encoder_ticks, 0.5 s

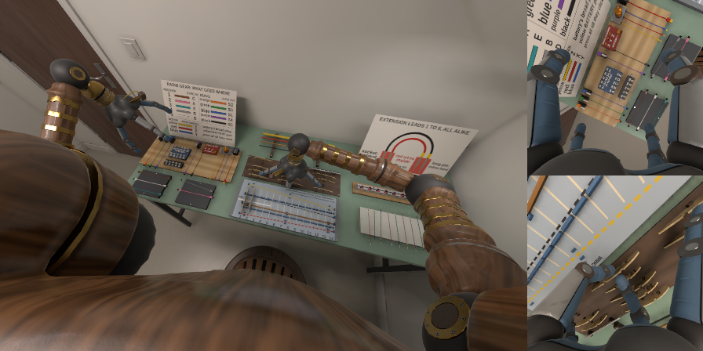R joints 31 61 -101 108 59 -90 79, 540 2 850, 0 0 -100, 100 2 0, 8, tips 0 -14 179, 144 0 160, 0 14 179, -146 0 158. L joints 95 59 -67 103 79 -104 70, 520 633 1063, 21 -27 -94, -37 -91 18, 195, tips 0 110 179, 110 0 179, 0 -110 179, -110 0 179. Torso joints 406. Base. Camera 100 20 1634, 48 13 -87, 25 -97 0
2396,2736,901,3278,2715,1028,2952,8,0,-14,179,144,0,160,0,14,179,-146,0,158,3131,2718,1286,3219,2945,859,2847,195,0,110,179,110,0,179,0,-110,179,-110,0,179,406,0,0,2048

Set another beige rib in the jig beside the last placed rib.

2396,2737,901,3279,2715,1028,2952,0,0,-7,179,146,0,158,0,7,179,-146,0,158,3131,2718,1286,3218,2945,859,2846,195,0,110,179,110,0,179,0,-110,179,-110,0,179,406,0,0,2048
